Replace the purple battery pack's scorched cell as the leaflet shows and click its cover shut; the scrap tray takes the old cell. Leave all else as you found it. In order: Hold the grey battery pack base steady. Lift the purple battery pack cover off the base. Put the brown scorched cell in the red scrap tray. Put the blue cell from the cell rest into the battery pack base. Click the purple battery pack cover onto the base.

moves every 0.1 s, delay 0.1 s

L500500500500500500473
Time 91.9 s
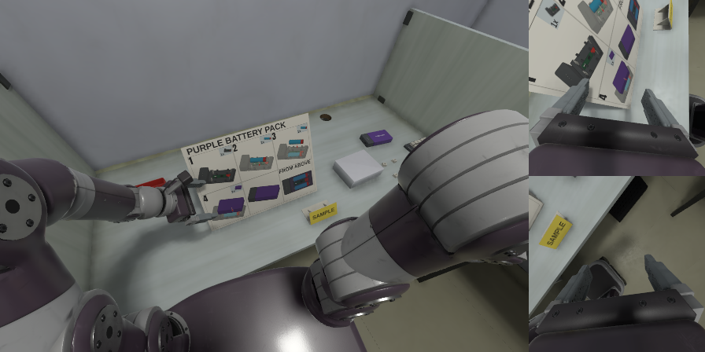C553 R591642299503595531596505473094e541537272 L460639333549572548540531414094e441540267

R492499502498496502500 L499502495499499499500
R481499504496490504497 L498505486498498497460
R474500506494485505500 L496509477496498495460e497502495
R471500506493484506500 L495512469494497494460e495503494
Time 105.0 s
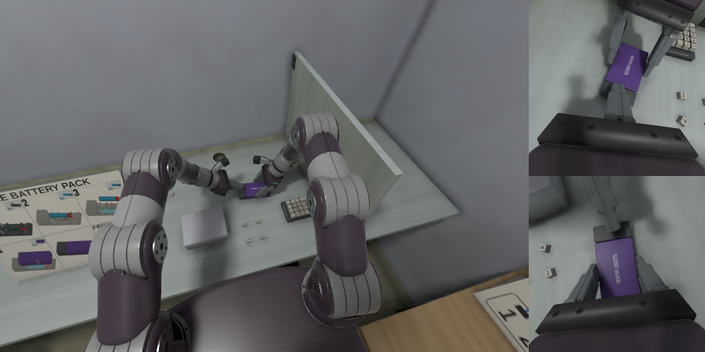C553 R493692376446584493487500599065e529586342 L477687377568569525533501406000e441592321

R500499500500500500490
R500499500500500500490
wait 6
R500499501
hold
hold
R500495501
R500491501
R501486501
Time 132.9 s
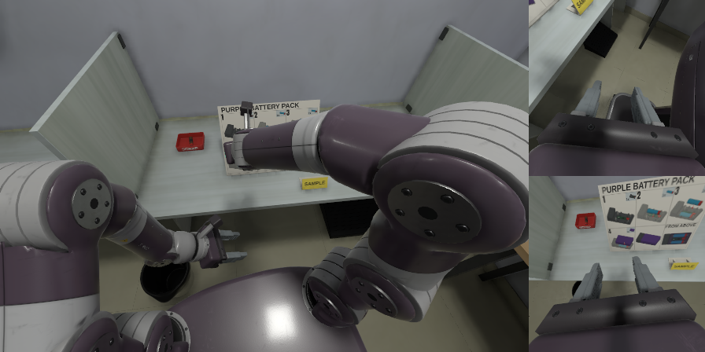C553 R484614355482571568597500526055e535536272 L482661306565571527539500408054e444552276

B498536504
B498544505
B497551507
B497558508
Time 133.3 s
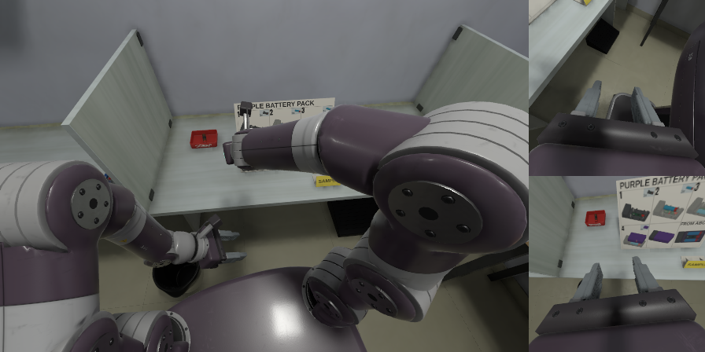C553 R484613356482571568597500526055e535536273 L483661306565571527539500408054e445552277

B497562508
B496566508
B496569508
B496569508
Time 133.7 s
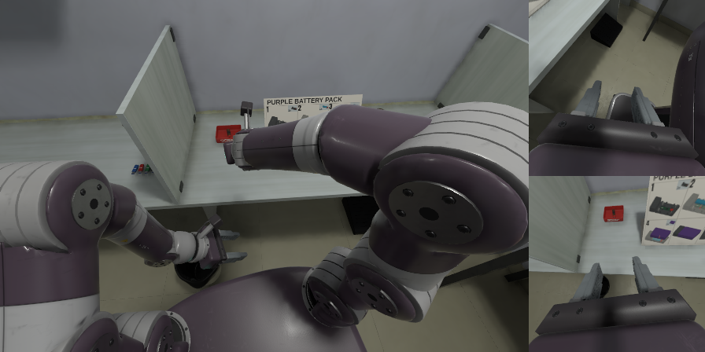C553 R485613356482571568597500526055e536536273 L483661306565571527539500408054e445552277

B496567508
B496565508
B497561508
B497556507
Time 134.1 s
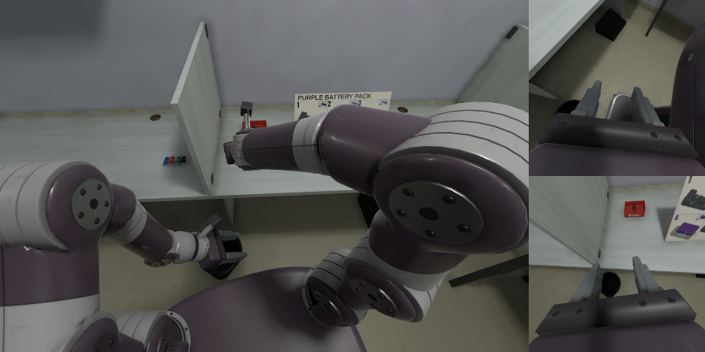C553 R485613356482571568597500526055e536536273 L483661306565571527539500408054e446552277

B497549506
B498541505
B498532504
B499522503
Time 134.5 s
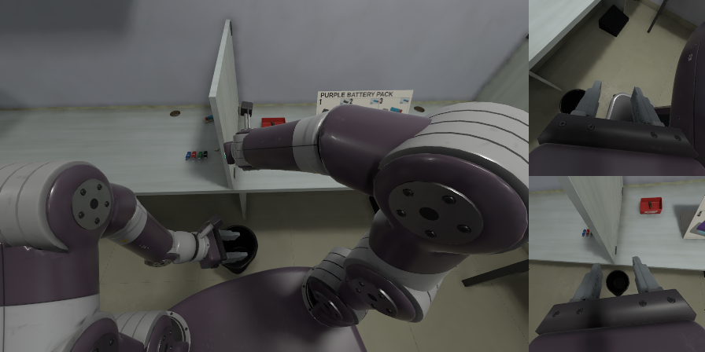C553 R485613356482571568597499526055e537536274 L484661306565571527539500408054e447552277

B499512502
hold
hold
hold
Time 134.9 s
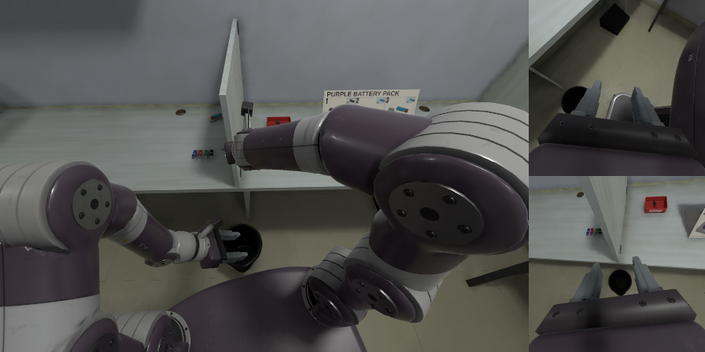C553 R485613356482571568597500526055e536536273 L483661306565571527539500408054e446552277

hold
hold
B500502500
B501508498
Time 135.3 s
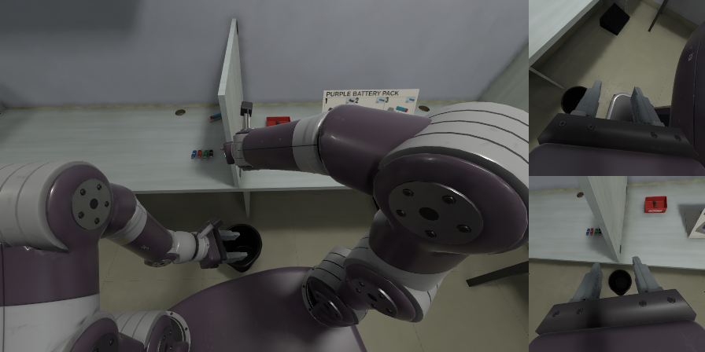C553 R485613356482571568597500526055e536536273 L483661306565571527539500408054e445552277

B503516496
B504526494
B505535492
B507543490
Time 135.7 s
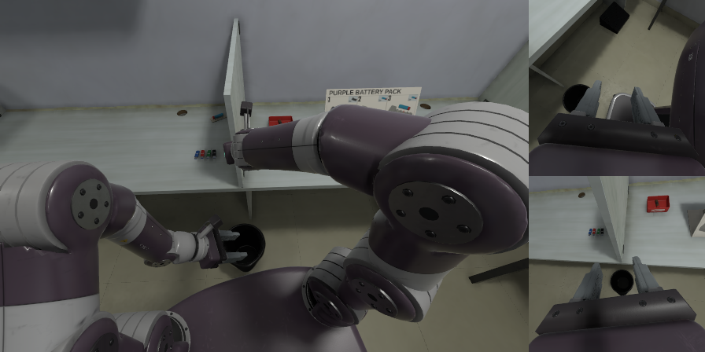C553 R484613356482571568597500526055e535536273 L482661306565571527539500408054e444552277

B508550488
B509556486
B510561485
B510565484
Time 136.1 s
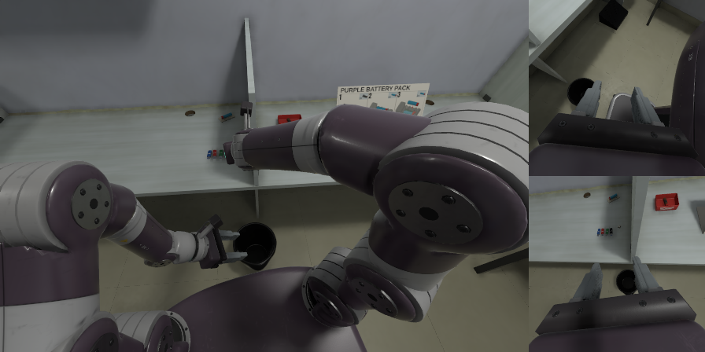C553 R484613356482571568597500526055e535536273 L483661306565571527539500408054e445552277

B511568484
B511568484
B511569484
B511567484
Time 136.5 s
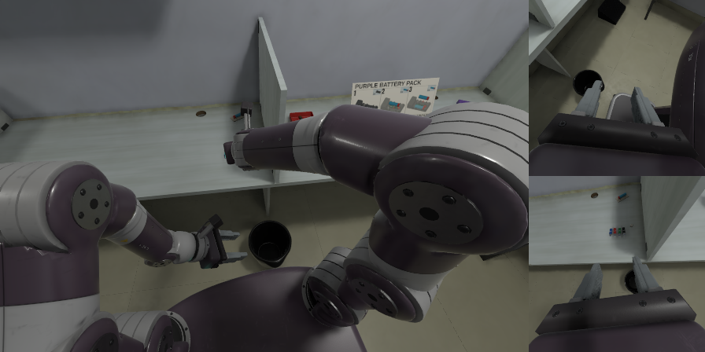C553 R485613356482571568597500526055e536536273 L483661306565571527539500408054e446552277

B510564484
B510561485
B509556486
B508550488
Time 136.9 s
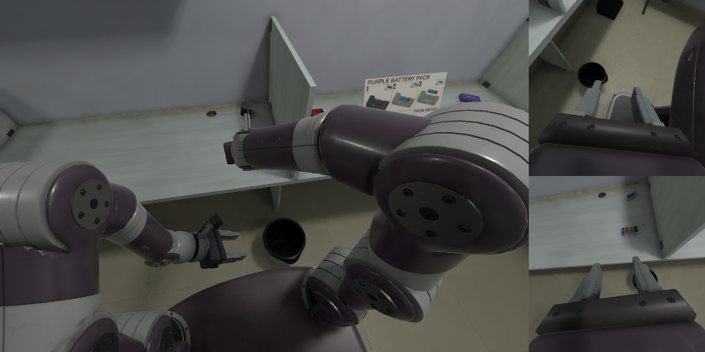C553 R485613356482571568597500526055e537536273 L483661306565571527539500408054e446552277

B507543490
B505534492
B504526494
B502517496
